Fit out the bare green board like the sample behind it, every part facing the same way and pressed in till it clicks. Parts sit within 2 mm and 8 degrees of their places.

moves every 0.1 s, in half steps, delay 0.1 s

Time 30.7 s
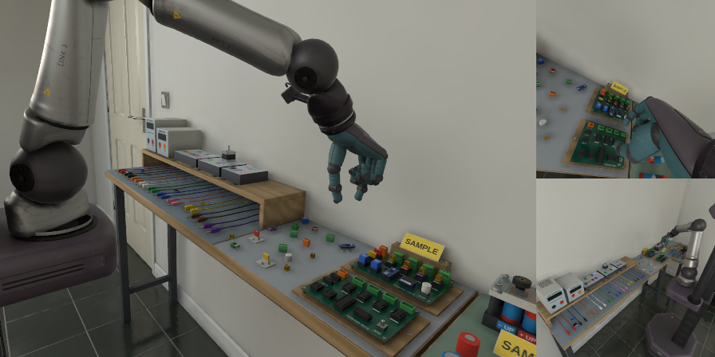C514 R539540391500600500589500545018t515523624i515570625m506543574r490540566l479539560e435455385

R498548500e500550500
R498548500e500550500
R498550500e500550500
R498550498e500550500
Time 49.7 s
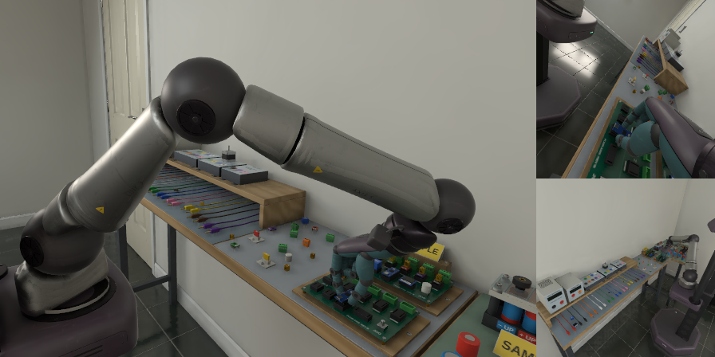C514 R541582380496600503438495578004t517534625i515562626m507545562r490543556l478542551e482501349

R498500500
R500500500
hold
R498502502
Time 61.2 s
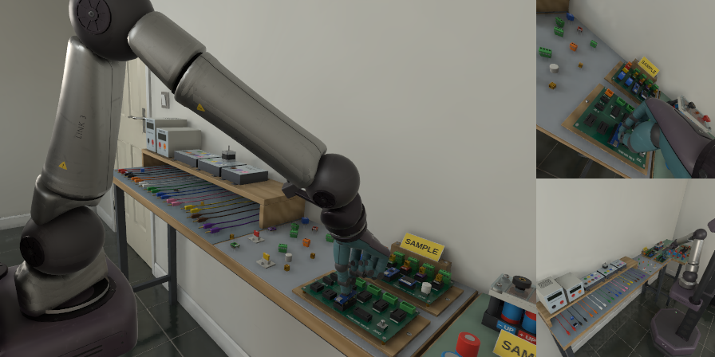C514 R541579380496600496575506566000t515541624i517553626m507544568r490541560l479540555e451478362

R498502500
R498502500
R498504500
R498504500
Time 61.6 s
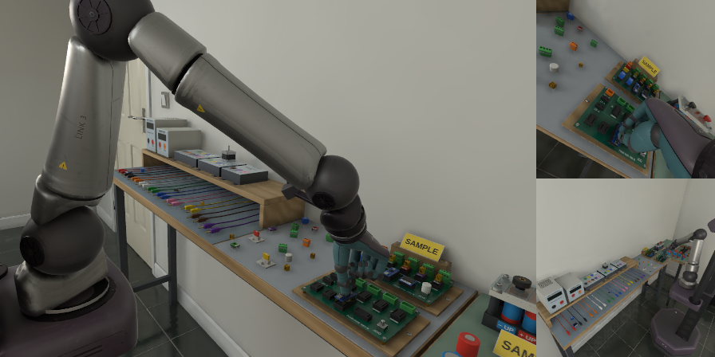C514 R541580380496600496575506566000t515541624i517552626m507544568r490541560l479540555e451478362

hold
R498504498
hold
hold
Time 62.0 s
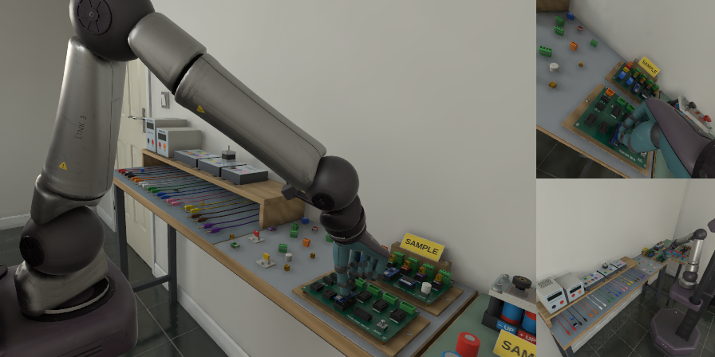C514 R541580380496600496575505566000t515541624i518552626m507544568r490541560l479540555e451478362

R498504500i500498499
hold
Rt500503498
hold
hold
R498504498
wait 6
R496502498
R496502498500498500500
R496502498500496500500
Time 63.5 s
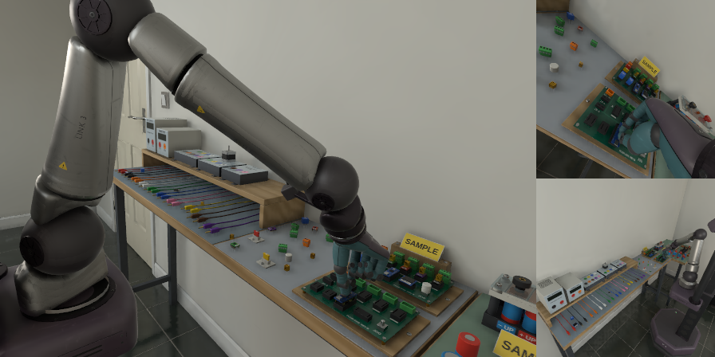C514 R541580380496600496575505566000t515540623i517552625m507544568r490541560l479540555e451478362

R498502498500494500500
R498502498500492500500
hold
hold
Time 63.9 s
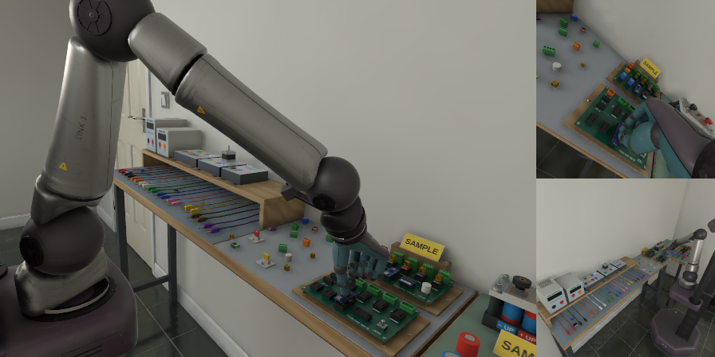C514 R541580380496600496573505568000t515541623i517553625m507544568r490541560l479540555e452478362

R498504498
R498506498500500502500
hold
hold
Rt500504499
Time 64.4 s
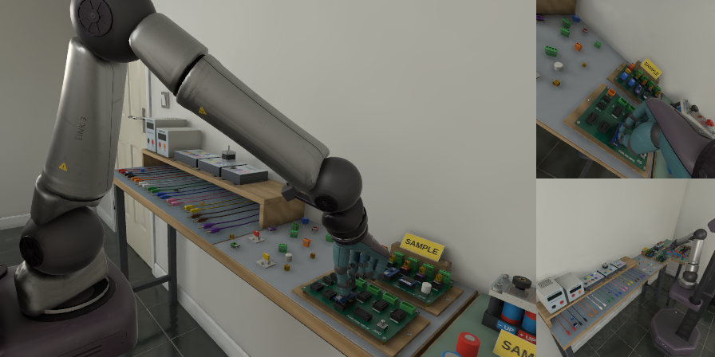C514 R541580380496600496572505569000t515541623i517552625m507544568r490541560l479540555e452478361

hold
Ri500497499
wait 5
R498502498t501503499
R498500498
hold
hold
R498500498500496500500
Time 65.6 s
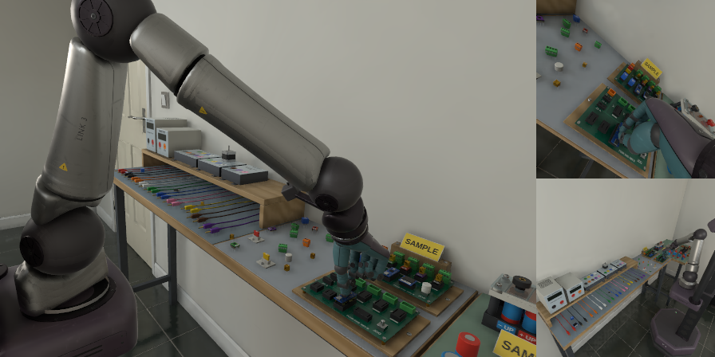C514 R541580380496600496572506569000t515541623i517553625m507544568r490541560l479540555e452478361

R498500498500492500500i501497499
R498500498500490500500
R498500500500490500500
R498500500500492500500
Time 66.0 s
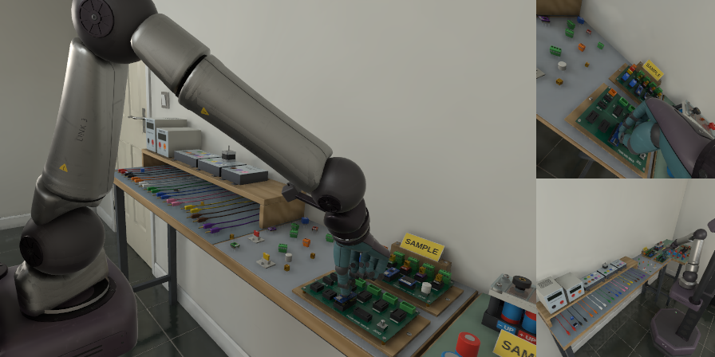C514 R541580380496600496569506572000t515541623i517553626m507544568r490541560l479540555e453478361

hold
hold
hold
hold
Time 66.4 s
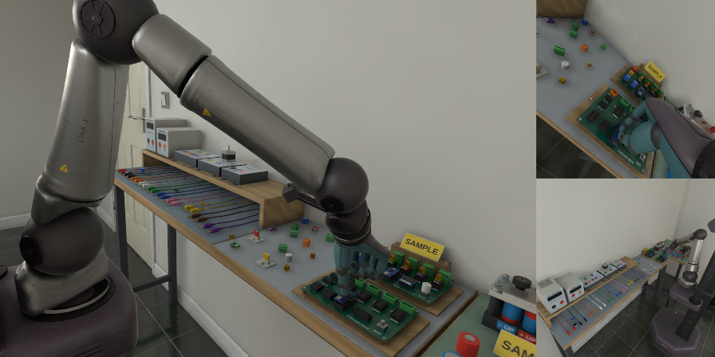C514 R541580380496600496567506574000t515541623i517553625m507544568r490541560l479540555e453479360

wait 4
Rt500504500
hold
hold
Ri500496499
hold
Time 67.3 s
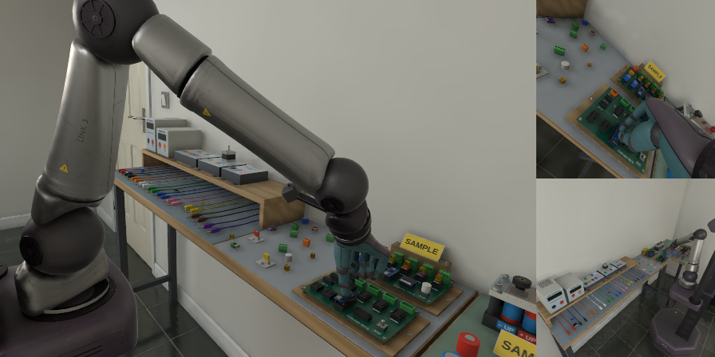C514 R541580380496600496567506574000t515542624i517553626m507544568r490541560l479540555e453479360

hold
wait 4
R500502498t501504499i500495498
hold
hold
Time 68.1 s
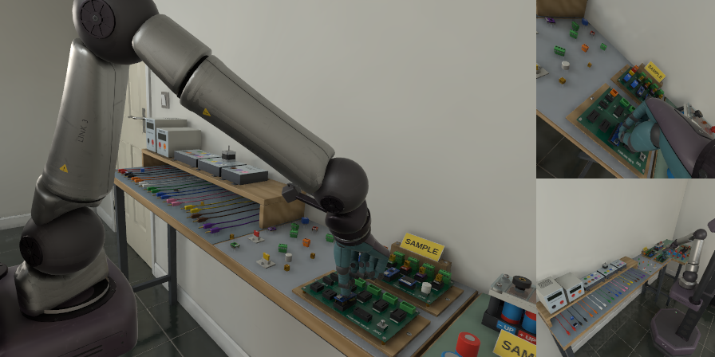C514 R541580380496600496567506574000t514542624i517553626m507544568r490541560l479540555e453479360

hold
R498502498500500498500
R498502498502500496500
R498504498
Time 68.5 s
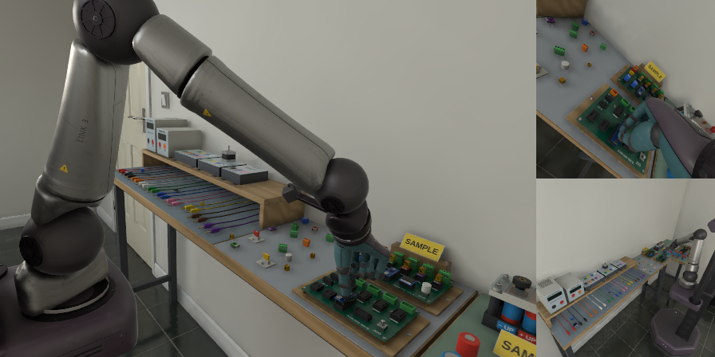C514 R541580380496600496567505574000t515542624i516553625m507544568r490541560l479540555e453479360

R498504498502500498500
R498506498
R498508498
hold
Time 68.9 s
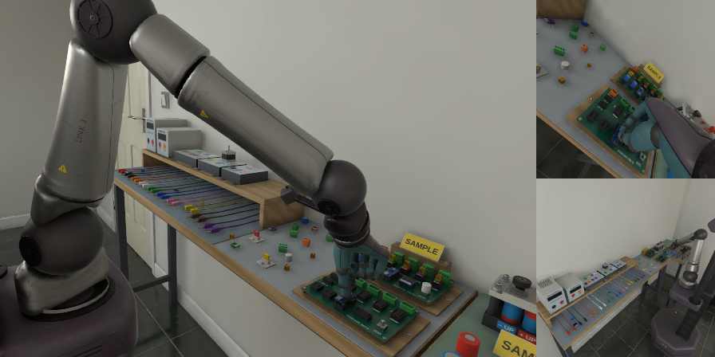C514 R541580380497600498567504574000t515542624i516553625m507544568r490541560l479540555e453479359

R498510498
hold
hold
R498510498500500500500
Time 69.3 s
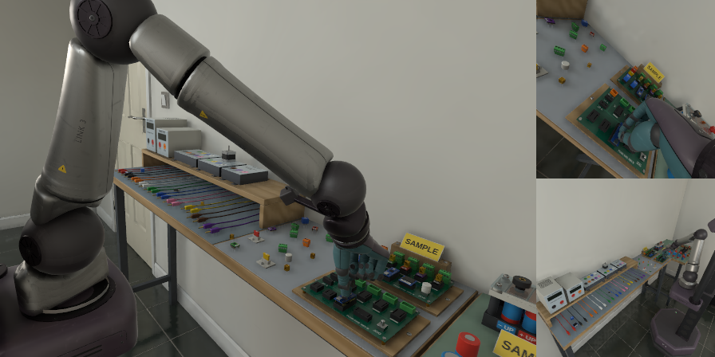C514 R541580380498600498567503574000t515542624i516553625m507544568r490541560l479540555e453479359

hold
hold
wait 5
R500512498
R500516498
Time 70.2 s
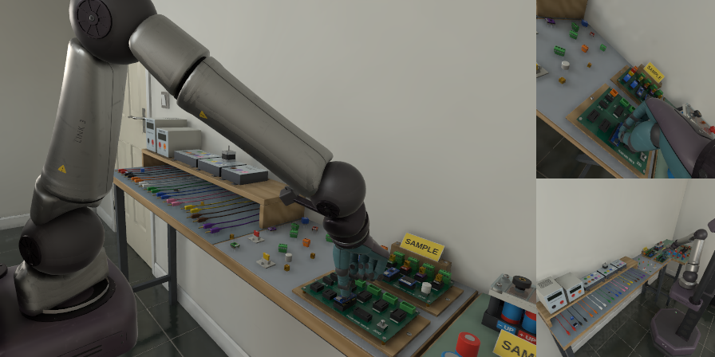C514 R541580380498600498567503574000t515542624i516553625m507544568r490541560l479540555e453479359

R498520496
R498524496
R498526496
R498526496
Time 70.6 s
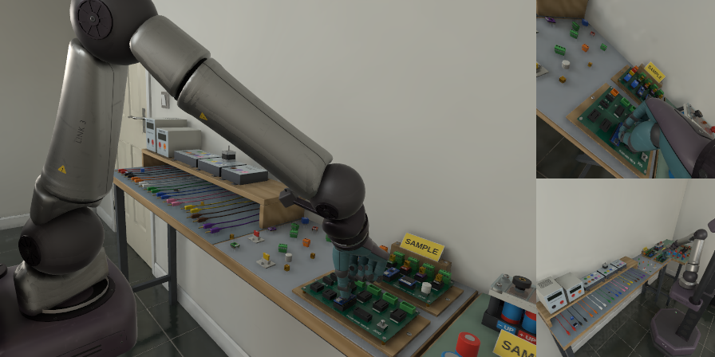C514 R541581380498600498567503574000t514542624i517552625m507544568r490541560l479540555e454479359

R496526496500500502500
R496528496
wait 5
R498512496
R498498498
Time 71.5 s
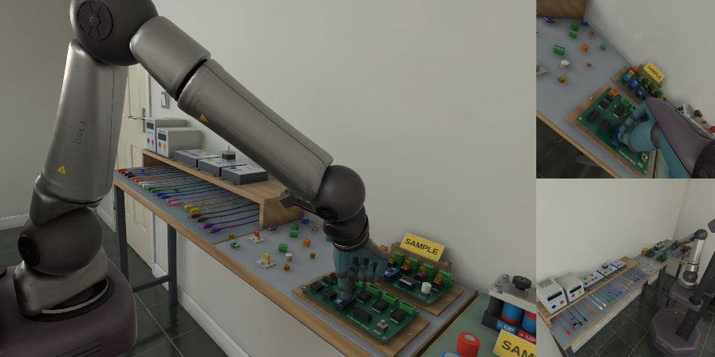C514 R541581380498600499567502574000t514541624i517552625m507544568r490541560l479540555e454479359

R500496498498500500500
R500496498
hold
R498496500
